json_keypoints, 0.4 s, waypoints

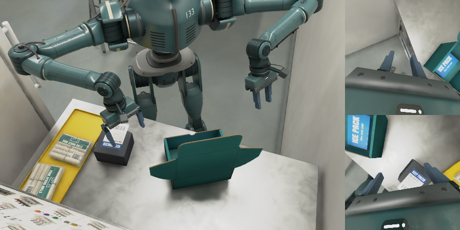R 413 -254 168, 24 11 -97, 39 -92 -1, 110. L 435 247 183, 38 13 -92, 34 -94 0, 44. Base. Camera 983 -253 1005, -57 16 -80, 29 96 -1
{"right": {"points": [384.2, -266.4, 283.4, 387.4, -194.0, 167.8, 437.9, -313.5, 167.2]}, "left": {"points": [389.4, 230.6, 292.5, 445.6, 216.6, 182.7, 423.9, 276.9, 182.6]}, "base": [0.0, 0.0, 0.000]}

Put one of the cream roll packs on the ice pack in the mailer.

{"right": {"points": [335.8, -399.8, 264.6, 322.1, -328.2, 149.3, 400.0, -432.0, 148.6]}, "left": {"points": [388.9, 229.9, 293.0, 445.2, 216.0, 183.1, 423.4, 276.3, 183.1]}, "base": [0.0, -0.1, 0.000]}
